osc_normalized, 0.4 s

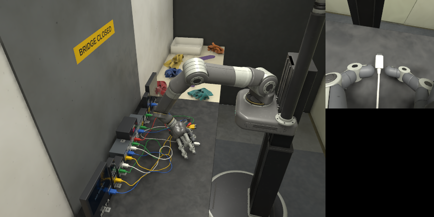R 373 111 10, -73 3 -68, -6 99 11, 20, tips 0 -23 157, 30 125 157, 0 20 160, -30 125 156. Camera 225 1206 1047, 24 -78 -58, -96 -27 -3

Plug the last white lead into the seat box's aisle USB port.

[0.000, -0.003, 0.004, 0.000, 0.000, 0.000, 0.87, 0.000, 0.018, 0.000, 0.000, 0.000, 0.000, 0.000, -0.040, 0.000, 0.000, 0.000, 0.000]
